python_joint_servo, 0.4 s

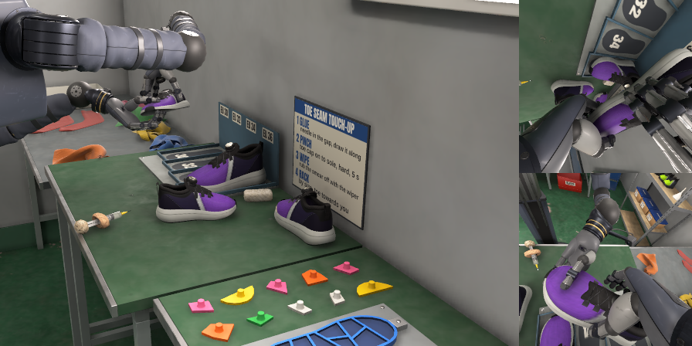R joints 80 14 -75 63 99 -96 -60, 549 -50 1115, -5 -33 -94, -40 87 -28, 82, tips 15 -2 125, 21 95 126, 4 94 125, -13 95 121, -27 92 108. L joints 13 14 -37 113 -130 46 -23, 481 -94 1114, 44 -83 35, -8 35 93, 20, tips 15 -29 124, 22 -65 125, 4 -62 125, -11 -57 120, -28 -88 110. Torso joints 845. Base. Camera -666 -1238 1504, 77 54 -34, 57 -82 0
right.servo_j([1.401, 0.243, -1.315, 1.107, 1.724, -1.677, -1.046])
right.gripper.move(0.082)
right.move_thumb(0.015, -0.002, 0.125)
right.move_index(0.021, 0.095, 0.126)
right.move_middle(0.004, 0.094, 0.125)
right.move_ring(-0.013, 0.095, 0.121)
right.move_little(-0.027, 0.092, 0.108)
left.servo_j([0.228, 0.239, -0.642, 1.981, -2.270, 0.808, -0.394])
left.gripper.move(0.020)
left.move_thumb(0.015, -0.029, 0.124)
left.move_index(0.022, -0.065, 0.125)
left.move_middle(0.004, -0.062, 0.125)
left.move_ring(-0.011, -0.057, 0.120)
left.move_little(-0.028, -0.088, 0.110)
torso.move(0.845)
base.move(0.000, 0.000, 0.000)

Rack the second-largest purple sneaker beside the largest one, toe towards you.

right.servo_j([1.401, 0.243, -1.315, 1.109, 1.724, -1.677, -1.045])
right.gripper.move(0.072)
right.move_thumb(0.015, 0.003, 0.125)
right.move_index(0.021, 0.091, 0.126)
right.move_middle(0.004, 0.087, 0.125)
right.move_ring(-0.013, 0.088, 0.121)
right.move_little(-0.028, 0.086, 0.109)
left.servo_j([0.228, 0.239, -0.642, 1.982, -2.274, 0.808, -0.396])
left.gripper.move(0.005)
left.move_thumb(0.013, -0.055, 0.114)
left.move_index(0.021, -0.047, 0.118)
left.move_middle(0.004, -0.051, 0.120)
left.move_ring(-0.011, -0.056, 0.120)
